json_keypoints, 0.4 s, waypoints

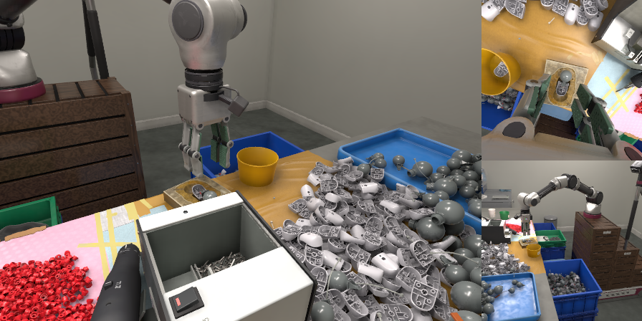R 938 261 863, 0 1 -100, 14 -99 -1, 50. Camera 1377 51 1131, -73 48 -48, 53 84 3
{"arm": {"points": [938.3, 260.3, 982.5, 933.6, 295.6, 862.7, 943.1, 226.4, 862.3]}}

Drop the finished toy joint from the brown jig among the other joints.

{"arm": {"points": [939.4, 254.9, 915.5, 934.9, 289.9, 795.6, 946.0, 220.9, 795.5]}}
